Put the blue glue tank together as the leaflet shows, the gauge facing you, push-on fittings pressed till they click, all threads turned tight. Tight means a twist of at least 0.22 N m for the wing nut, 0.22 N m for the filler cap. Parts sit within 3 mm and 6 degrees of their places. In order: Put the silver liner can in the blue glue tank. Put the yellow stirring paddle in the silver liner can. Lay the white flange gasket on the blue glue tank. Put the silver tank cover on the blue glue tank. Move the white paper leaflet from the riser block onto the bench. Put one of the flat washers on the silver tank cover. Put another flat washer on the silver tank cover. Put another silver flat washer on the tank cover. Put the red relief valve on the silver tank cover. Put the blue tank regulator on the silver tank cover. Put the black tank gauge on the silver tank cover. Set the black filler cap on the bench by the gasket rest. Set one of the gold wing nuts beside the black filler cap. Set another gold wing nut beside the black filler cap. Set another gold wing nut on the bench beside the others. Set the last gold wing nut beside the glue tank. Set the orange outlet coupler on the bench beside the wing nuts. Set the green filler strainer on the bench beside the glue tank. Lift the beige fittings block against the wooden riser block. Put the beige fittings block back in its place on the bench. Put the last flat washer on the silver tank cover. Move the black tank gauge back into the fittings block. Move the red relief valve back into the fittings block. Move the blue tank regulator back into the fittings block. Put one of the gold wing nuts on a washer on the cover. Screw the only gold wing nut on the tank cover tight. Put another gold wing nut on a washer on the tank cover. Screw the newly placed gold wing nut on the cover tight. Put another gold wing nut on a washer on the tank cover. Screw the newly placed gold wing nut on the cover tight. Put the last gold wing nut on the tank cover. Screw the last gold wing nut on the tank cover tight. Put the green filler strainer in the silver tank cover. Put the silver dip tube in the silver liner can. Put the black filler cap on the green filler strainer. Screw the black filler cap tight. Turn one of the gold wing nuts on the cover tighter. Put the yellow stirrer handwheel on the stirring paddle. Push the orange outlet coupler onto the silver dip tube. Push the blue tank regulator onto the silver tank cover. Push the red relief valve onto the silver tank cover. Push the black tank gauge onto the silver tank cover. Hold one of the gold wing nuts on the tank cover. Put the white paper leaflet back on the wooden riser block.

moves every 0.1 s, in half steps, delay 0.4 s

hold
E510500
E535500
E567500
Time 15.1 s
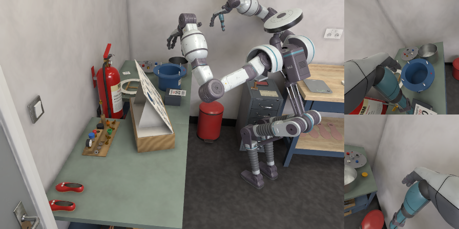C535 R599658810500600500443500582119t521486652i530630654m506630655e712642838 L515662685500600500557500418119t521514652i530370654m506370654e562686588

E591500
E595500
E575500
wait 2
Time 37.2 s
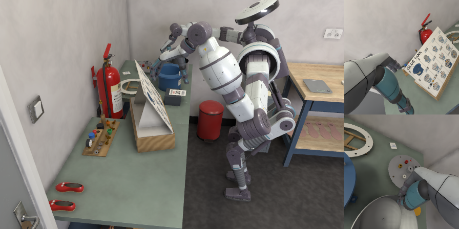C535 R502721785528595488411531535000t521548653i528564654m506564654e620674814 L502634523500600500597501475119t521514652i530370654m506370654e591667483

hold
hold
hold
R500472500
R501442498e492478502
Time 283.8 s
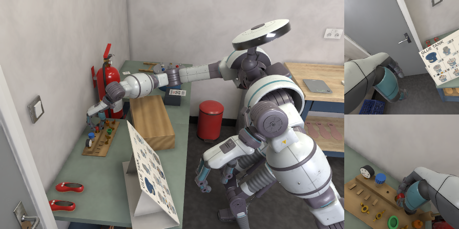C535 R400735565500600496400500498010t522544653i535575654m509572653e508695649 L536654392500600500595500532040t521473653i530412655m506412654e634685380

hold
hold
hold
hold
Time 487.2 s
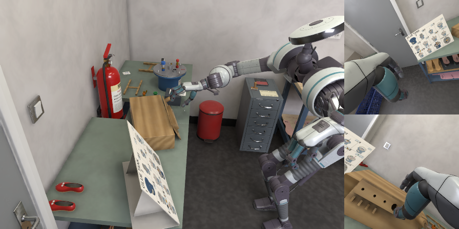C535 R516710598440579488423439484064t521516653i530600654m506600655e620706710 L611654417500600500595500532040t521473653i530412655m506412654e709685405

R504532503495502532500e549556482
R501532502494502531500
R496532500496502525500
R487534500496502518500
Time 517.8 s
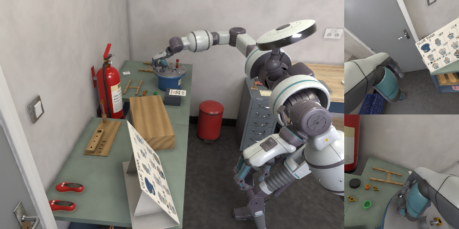C535 R484712705497600501414497551004t524540633i527573636m509555581e620649720 L564654395500600500595500532040t521473653i530412655m506412654e663685383

Rm500500507
Rt500501500m500500505
R500496500
R500482500
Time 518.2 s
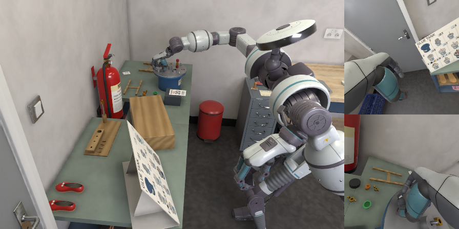C535 R484711705497600501414497551010t524536633i526578636m509554586e620649720 L564654395500600500595500532040t521473653i530412655m506412654e663685383

R500466500
R500458500
R499462498
R500478500
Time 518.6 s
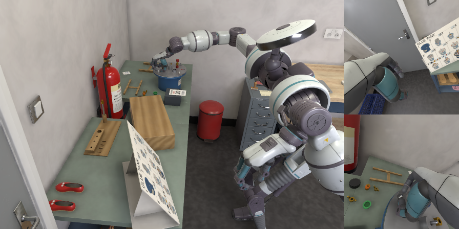C535 R484711705497600501414497551010t524537633i526580635m509554592e620649720 L564654395500600500595500532040t521473653i530412655m506412654e663685383

R500492500
hold
hold
hold
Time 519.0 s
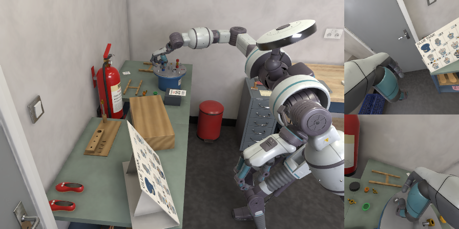C535 R484703705497600502414497551010t524537633i526580635m509554592e620648720 L564654395500600500595500532040t521473653i530412655m506412654e663685383

Rt500496505i500504506m500500505
Rt500483515i500520517m499506527
Rt500466520i503537519m498534553
Rt501457514i506541512m498562554
Rt499466504i507529502m498562534
Rt497481498i506513498m503545510
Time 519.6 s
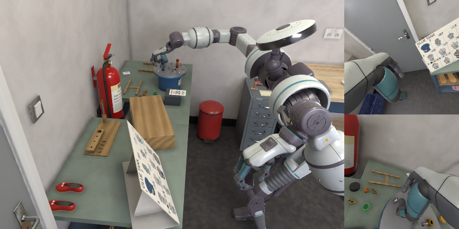C535 R484703705497600501414497551011t524536634i526581636m509554593e620648720 L564654395500600500595500532040t521473653i530412655m506412654e663685383

Ri503504499m503523501
hold
hold
hold
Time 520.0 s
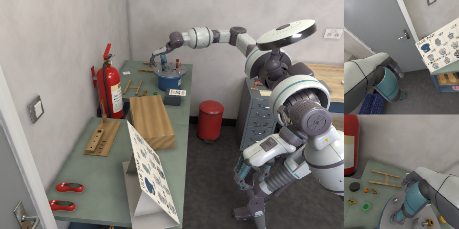C535 R484703705497600501414497551103t524493654i531625655m506608654e620648720 L564654395500600500595500532040t521473653i530412655m506412654e663685383

hold
hold
R504480511500496500500t500508502i500494501m500497500
R507458526500490500500t500511502i500491501m500494500
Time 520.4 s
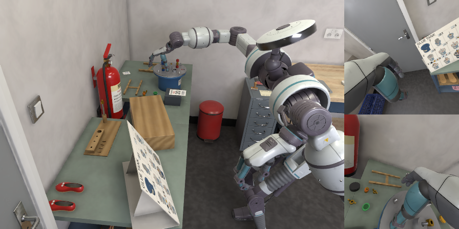C535 R484703705497600501414497551119t521487652i534629654m509630655e620648720 L564654395500600500595500532040t521473653i530412655m506412654e663685383

R511440542499480498500t500514501i500489501m500491500e526462502
R516440550499472498500t500512500i500490500m500489500e532460501
R516440555499468498500t500509500i500490500m500489500
R517446552499468498500t500509500i500489500m500489500
R515450553498472496500t500510500i500489500m500489500
R516460555499476498500t500511500i500489500m500489500
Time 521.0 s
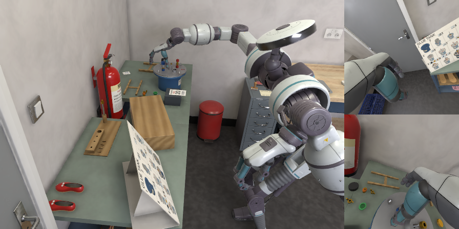C535 R484698708498600501412497547109t521495654i533622655m509626655e623644721 L564654395500600500595500532040t521473653i530412655m506412654e663685383

R513484545499484498500t500510500i500489500m500489500
R510504531500490500500t500509500i500489500m500489500
R504512516t500508500i500489500m500488500
Rt500508500i500489500m500488500
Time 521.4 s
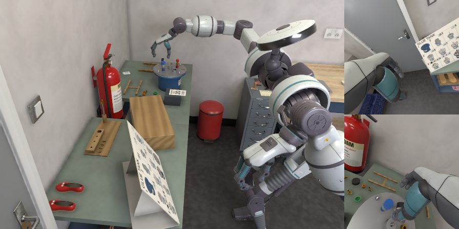C535 R488685720499600500403499524080t521509654i533607655m509611655e629637720 L564654395500600500595500532040t521473653i530412655m506412654e662685383

Rt500509500i500494500m500488500
Rt500509500i500494500m500495500
Rt500503500m500495500
Rt500504500
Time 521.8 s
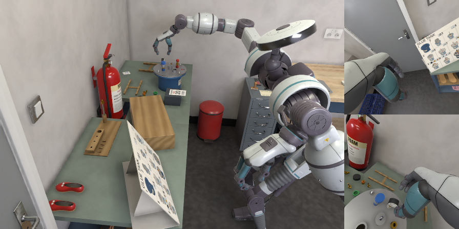C535 R491683727500600500401500515055t521520654i533593655m509597655e630635720 L564654395500600500595500532040t521473653i530412655m506412654e663685383

R499502498t500502499i500498499m500496499
R499516498499498498500t500501500i500500499m500499500
R498534496499496498500t500501500
R498546496i500501500
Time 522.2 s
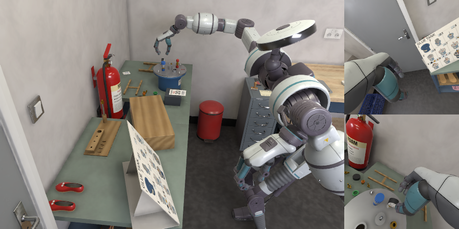C535 R490683727500600500401500516036t521530654i533585655m509587655e630635720 L564654395500600500595500532040t521473653i530412655m506412654e662685383

R499546498500498500500
R500538500
R502532499
R502518499
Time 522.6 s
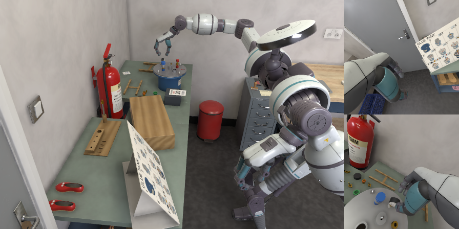C535 R490687727500600499401501514033t521531653i533584654m509584655e630636720 L564654395500600500595500532040t521473653i530412655m506412654e663685383

hold
hold
Rt500502500m500498500
Rt500506500i500497501m500494500
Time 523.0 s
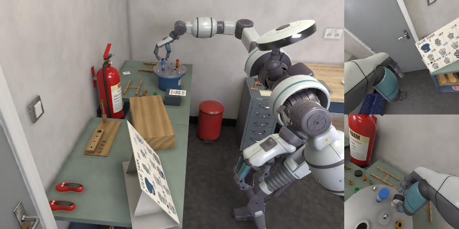C535 R490694727501600499401501513033t521531653i533584654m509584655e630636720 L564654395500600500595500532040t521473653i530412655m506412654e662685383

hold
Rt500505500i500496501m500494500
Rt500505500i500494500m500494500
Rt500505500i500493500m500494500
Rt500505500i500493500m500494500
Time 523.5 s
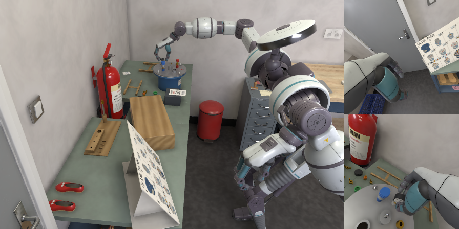C535 R490696726500600499401501513031t521532653i533584654m509583655e630636720 L564654395500600500595500532040t521473653i530412655m506412654e662685383

Rt500500499i500493499m500500499
Rt500505498i500497498m500497498
R500502500t501511497i499496498m500495497
Rt502517495i499495498m500492497
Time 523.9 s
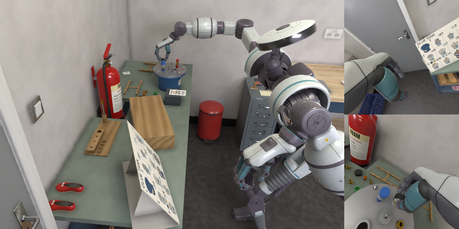C535 R490696727500600499401500513017t522540654i533577655m509575655e630636720 L564654395500600500595500532040t521473653i530412655m506412654e662685383

hold
Ri499493498
Rt501514496
hold
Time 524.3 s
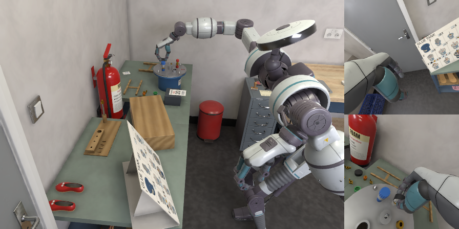C535 R490696726500600499401500513015t521540653i534575654m509574654e630636720 L564654395500600500595500532040t521473653i530412655m506412654e662685383

R500496500
R500474500
R496446497
R486420483500498500500
R472408465500496500500
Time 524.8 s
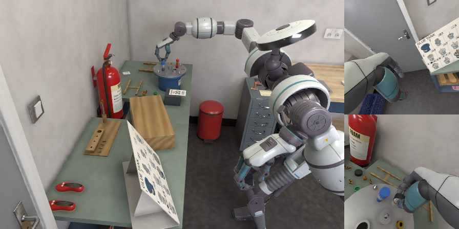C535 R490696727500600499401500513013t522541653i534575655m510574655e630636720 L564654395500600500595500532040t521473653i530412655m506412654e662685383

R460414444502496499500
R452428428502496499500
R447442413500496500500e398596485
R450452404500496500500
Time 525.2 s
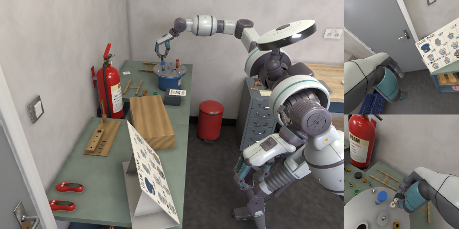C535 R489686725500600499401500513013t522541653i534575655m510574655e629637720 L564654395500600500595500532040t521473653i530412655m506412654e662685383

R452460396500494500500
R456472392502494499500
R459480388502494499500
R461488387500492500500
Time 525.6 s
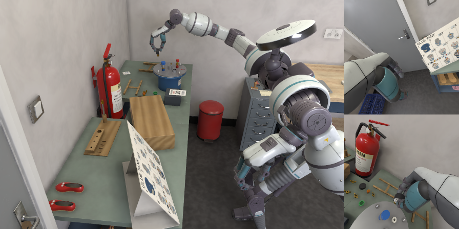C535 R480671712500600500401500510013t522541653i534575655m510574655e614654719 L564654395500600500595500532040t521473653i530412655m506412654e663685383

R463494388499492498500
R465498387499492498500
R467502386500492500500
R469506385500490500500e438516461
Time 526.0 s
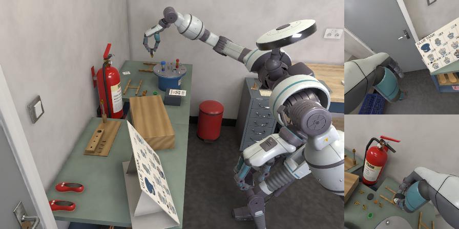C535 R471664690500600500400500506013t522541653i534575655m510574655e594665713 L564654395500600500595500532040t521473653i530412655m506412654e663685383

R470510384500490500500
R470514387498490501500
R470518387498488501500
R471520388500488500500
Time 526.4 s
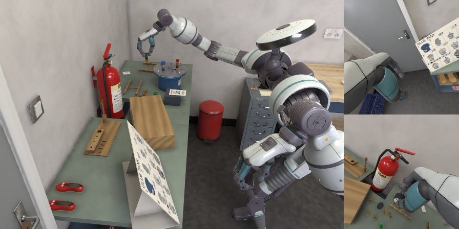C535 R465664670501600500400501501013t522541653i534575655m510574655e578671705 L564654395500600500595500532040t521473653i530412655m506412654e663685383

R472522387500490500500
R471524388498490501500
R471528388498490501500
R469530389501490502500e449514444
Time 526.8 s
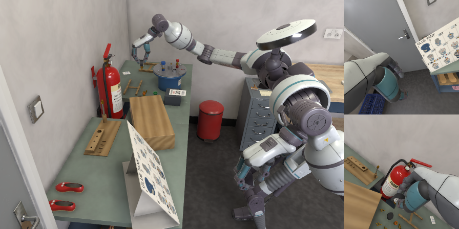C535 R458666644500600500400500493013t522541653i534575655m510574655e565675695 L564654395500600500595500532040t521473653i530412655m506412654e663685383

R467534390501490502500
R466534393500490500500
R466536393498492501500t502514496m499492497
R465538394498494501500
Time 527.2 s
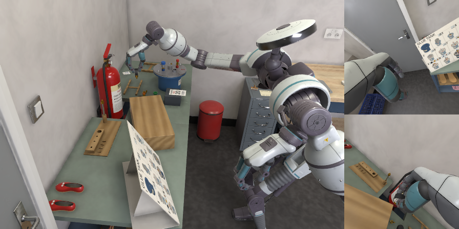C535 R453670624501600500401500486013t522541653i534575655m510574655e553679684 L564654395500600500595500532040t521473653i530412655m506412654e663685383

R464542397498494501500
R460542399500494500500
R457544401501494502500e462508430
R454544400499494503500
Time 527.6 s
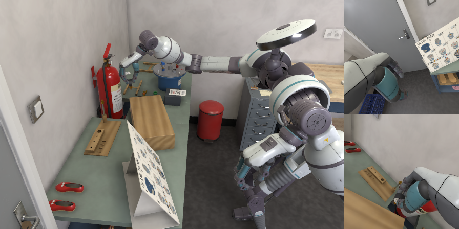C535 R445678599500600500402501479013t522541653i534575655m509574655e543682671 L564654395500600500595500532040t521473653i530412655m506412654e663685383

R452548403499494503500
R451550406
R445552409501496502500
R445552412
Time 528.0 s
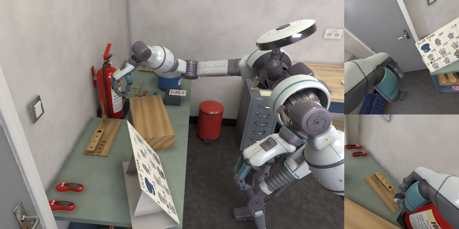C535 R437687578501600500403501475013t522541653i534575655m509574655e535685655 L564654395500600500595500532040t521473653i530412655m506412654e663685383

R439554415499498503500
R435556419
R432560426e479490411
R428562432
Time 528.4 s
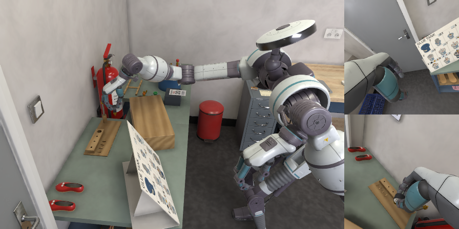C535 R427697558501600501404501472013t522541653i534575655m509574655e528687639 L564654395500600500595500532040t521473653i530412655m506412654e662685383

R426568440
R428572448
R445568466499500503500
R467562482
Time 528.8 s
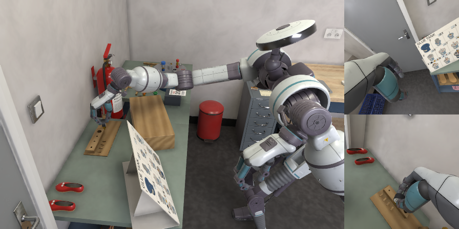C535 R416707543501600500404501471013t522541653i534575655m509574655e523686620 L564654395500600500595500532040t521473653i530412655m506412654e663685383

R485538497
R495516503
R498502505
hold
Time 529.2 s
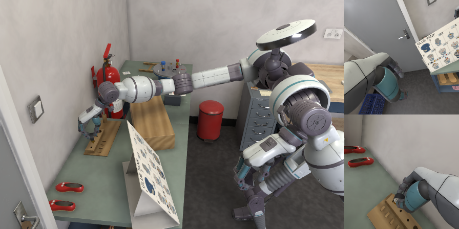C535 R401721531501600500404501471013t522541653i534575655m509574655e520683600 L564654395500600500595500532040t521473653i530412655m506412654e663685383

hold
R496500502
R494498506
hold
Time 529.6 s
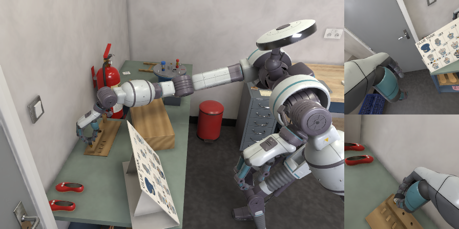C535 R398727529500600500404500471013t522541653i534575655m509574655e521684597 L564654395500600500595500532040t521473653i530412655m506412654e663685383

R496498502
hold
hold
R500500500
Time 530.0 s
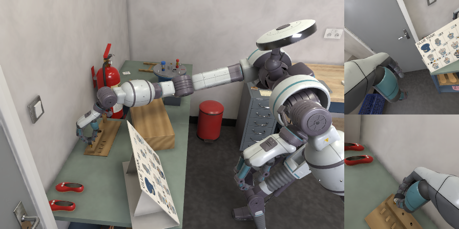C535 R398727530500600500404500471013t522541653i534575655m509574655e521683597 L564654395500600500595500532040t521473653i530412655m506412654e663685383

R503502501
R503504501
R500506500
R498510501
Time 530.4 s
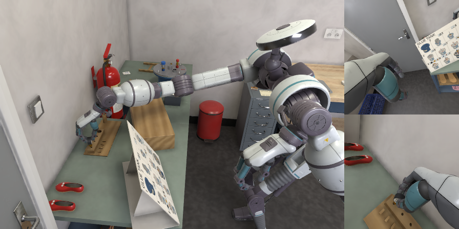C535 R397727530500600500404500471013t522541653i534575655m509574655e521683596 L564654395500600500595500532040t521473653i530412655m506412654e663685383

R496512502
R496516502
R496518502
R496520502502500499500
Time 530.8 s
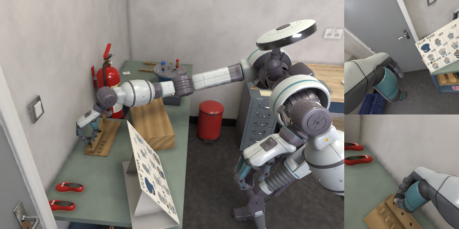C535 R398727530499600500404499471013t522541653i534575655m509574655e521683597 L564654395500600500595500532040t521473653i530412655m506412654e663685383

R498522501
hold
R499522503
hold
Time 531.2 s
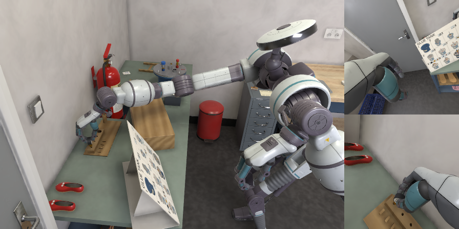C535 R397727530499600500404499471013t522541653i534575655m509574655e521683596 L565654395500600500595500532040t521473653i530412655m506412654e663685383

hold
R498510501
R500500500
R502496499
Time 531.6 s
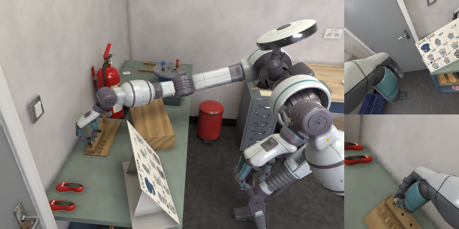C535 R397728530499600500404499471013t522541653i534575655m509574654e521683596 L565654395500600500595500532040t521473653i530412655m506412654e663685383

R504496498
R504496498
hold
hold
